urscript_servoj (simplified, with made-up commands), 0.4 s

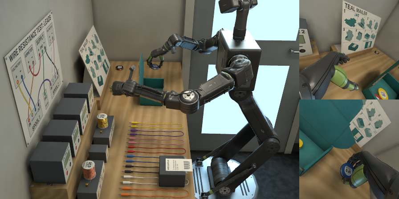R joints 18 56 -14 127 37 -80 31, 462 -312 113, 14 -10 -99, 99 7 13, 48, tips 15 16 124, 21 78 125, 3 79 126, -13 71 122, -28 73 109. L joints 72 35 -69 64 117 -48 11, 627 85 168, -23 -75 -62, -96 29 1, 84, tips 15 3 125, 21 -96 126, 4 -96 126, -13 -97 122, -27 -97 106. Torso joints 450. Base. Camera 449 1630 1051, 2 -85 -53, -100 -2 0
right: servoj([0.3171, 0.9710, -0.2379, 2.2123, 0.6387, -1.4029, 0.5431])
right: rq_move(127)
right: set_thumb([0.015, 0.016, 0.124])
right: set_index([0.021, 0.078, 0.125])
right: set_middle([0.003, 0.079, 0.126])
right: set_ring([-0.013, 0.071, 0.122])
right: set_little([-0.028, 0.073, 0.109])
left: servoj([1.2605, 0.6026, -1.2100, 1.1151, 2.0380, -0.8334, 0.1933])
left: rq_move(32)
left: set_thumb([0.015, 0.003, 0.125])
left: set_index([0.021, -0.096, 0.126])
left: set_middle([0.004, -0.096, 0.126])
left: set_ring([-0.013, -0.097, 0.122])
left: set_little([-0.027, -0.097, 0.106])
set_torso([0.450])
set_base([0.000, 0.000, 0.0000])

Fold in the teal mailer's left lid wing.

right: servoj([0.4708, 0.7763, -0.4547, 2.3094, 0.5019, -1.5730, 0.5881])
right: rq_move(167)
right: set_thumb([0.016, 0.047, 0.116])
right: set_index([0.021, 0.060, 0.122])
right: set_middle([0.004, 0.065, 0.122])
left: servoj([1.2605, 0.6030, -1.2103, 1.1160, 2.0374, -0.8327, 0.1940])
left: rq_move(33)
left: set_thumb([0.015, 0.002, 0.125])
left: set_index([0.022, -0.096, 0.126])
left: set_middle([0.004, -0.096, 0.125])
left: set_little([-0.027, -0.096, 0.107])
set_base([0.000, 0.000, 0.0001])
